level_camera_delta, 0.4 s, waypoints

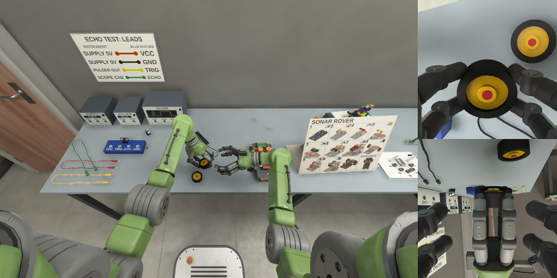R 55 666 395, -89 41 20, -24 -5 -97, 73, tips 18 -45 147, 18 44 147, -18 45 147, -18 -45 147. L -22 702 401, 33 93 -15, -92 35 17, 36, tips 18 26 146, 18 -26 146, -18 -27 146, -18 27 146. Base. Head 0 52. Camera 1598, 0 79 62, 100 0 0

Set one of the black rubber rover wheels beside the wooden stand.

R486499498500501505501t500500500i500500500m500501500r500500500 L514501501501503497485t500487496i501520494m501519495r501480494 B500499500
